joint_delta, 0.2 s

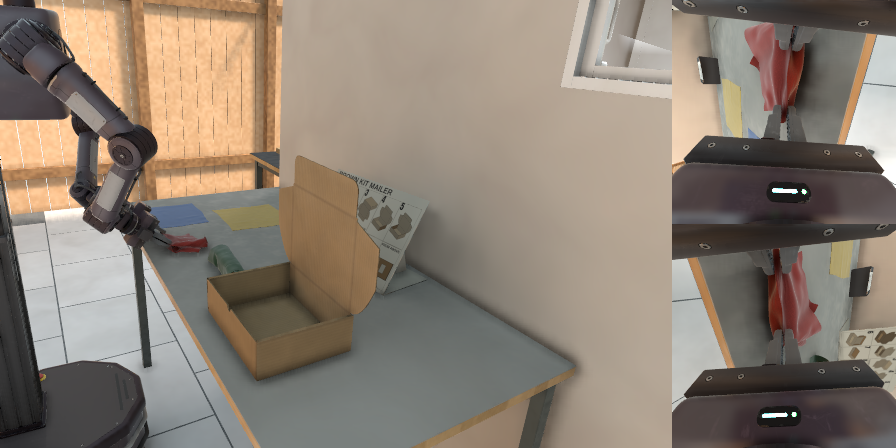R joints 44 18 -141 84 56 -59 -4, 366 -53 831, 77 15 -62, 62 2 78, 3. L joints 26 22 -116 81 60 -48 -26, 363 39 832, 78 -11 -62, -62 -2 -78, 8. Torso joints 920. Base. Camera 137 -1573 1461, 46 82 -34, 88 -47 6

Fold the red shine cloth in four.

R477501511486514512482503 L492494496487504504504497 B500500500
